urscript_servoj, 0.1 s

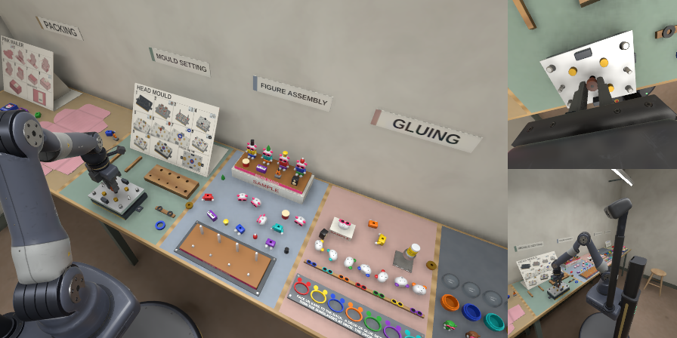R joints -33 39 91 0 50 35, 432 246 886, 0 0 -100, -3 -100 0, 21. Torso joints 491. Base. Camera 48 -525 1736, 61 29 -74, 43 -90 0
servoj([-0.5807, 0.6799, 1.5876, 0.0040, 0.8704, 0.6079])
rq_move(207)
set_torso([0.491])
set_base([0.000, 0.000, 0.0000])

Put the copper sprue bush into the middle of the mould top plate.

servoj([-0.5794, 0.6854, 1.5888, 0.0038, 0.8636, 0.6066])
rq_move(254)
